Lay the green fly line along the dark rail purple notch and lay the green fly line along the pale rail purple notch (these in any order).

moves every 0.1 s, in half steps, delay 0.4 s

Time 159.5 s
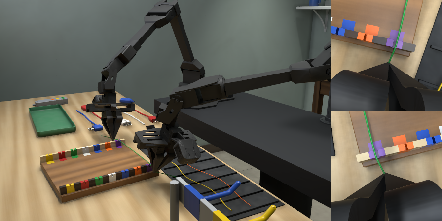C516 R457598503503592462411485457000 L491598447472593521579510560000

hold
R498494500498500500500 L494486499502498502500
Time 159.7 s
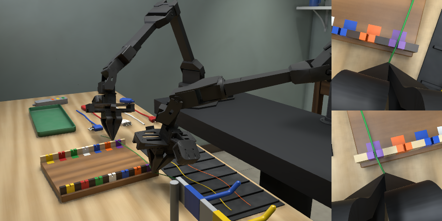C516 R457598502502592462411484457000 L491598447470593521579512560000

R502494500500500498500 L498488500
R504496502500500496500 L500488502504498500500
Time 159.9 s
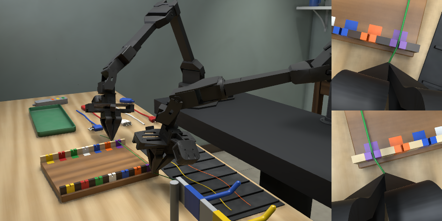C516 R456598502501592461411483457000 L490598446470593520579512560000

R506496503 L502488504
R504494502 L502486504504500500500
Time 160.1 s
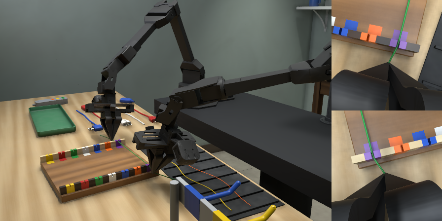C516 R456598502501592461411483457000 L490598446470593520579512560000

R502494500500500498528 L500486502504500500528
hold
